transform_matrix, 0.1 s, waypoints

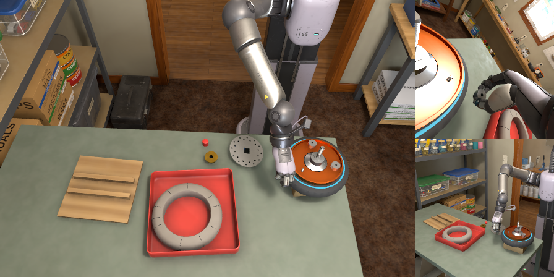R 633 -109 113, -1 0 -100, 98 18 -1, 17, tips 13 25 104, 20 54 105, 6 56 105, -8 36 48. Base. Camera 1128 -301 984, -58 -3 -81, -5 100 0
matrix: -0.179 0.984 -0.009 0.633 0.984 0.179 -0.003 -0.109 -0.002 -0.010 -1.000 0.113; gripper: 0.017; thumb: 0.013 0.025 0.104; index: 0.020 0.054 0.105; middle: 0.006 0.056 0.105; ring: -0.008 0.036 0.048
base: 0.000 0.000 0.000

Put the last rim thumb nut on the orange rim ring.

matrix: -0.670 0.742 0.002 0.604 0.742 0.670 0.003 -0.056 0.001 0.003 -1.000 0.159; gripper: 0.003; thumb: 0.015 0.042 0.098; index: 0.019 0.046 0.102; middle: 0.005 0.046 0.101; ring: -0.008 0.035 0.048
